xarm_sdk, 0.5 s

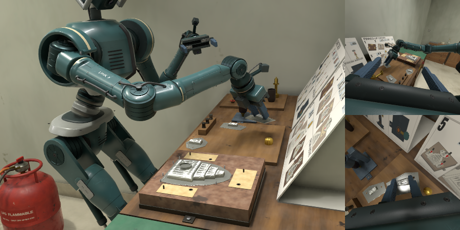R 601 17 86, 30 48 -82, 84 -54 0, 31. L 338 229 278, 49 -87 -7, -87 -48 -12, 110. Base. Camera 757 -1074 448, -38 87 -31, 93 37 -7
right.set_servo_cartesian([601.2, 16.6, 86.0, -179.9, -34.5, 57.3])
right.set_gripper_position(241)
left.set_servo_cartesian([338.0, 229.5, 278.1, -119.9, -82.0, -120.8])
left.set_gripper_position(850)
base.move(0.0, 0.0, 0.0)

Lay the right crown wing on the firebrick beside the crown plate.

right.set_servo_cartesian([587.2, -40.4, 90.0, -180.1, -34.0, 35.2])
right.set_gripper_position(0)
left.set_servo_cartesian([338.0, 229.4, 278.0, -120.2, -82.0, -120.6])
